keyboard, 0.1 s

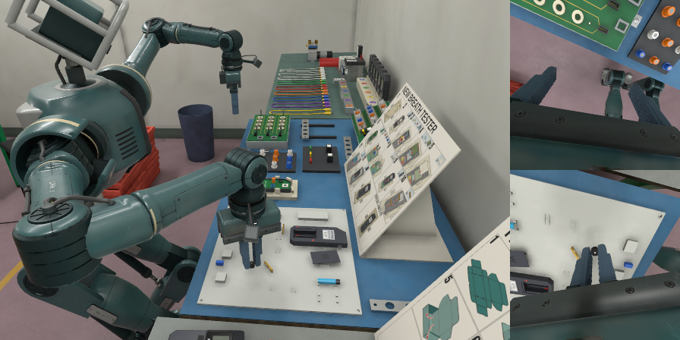R -30 515 556, 0 100 0, -95 0 -32, 11. L -86 421 1221, 0 100 0, 6 0 -100, 110. Base. Camera 567, -2 49 87, 100 5 0

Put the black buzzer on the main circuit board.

R> d6 r3 w27 q5 x2
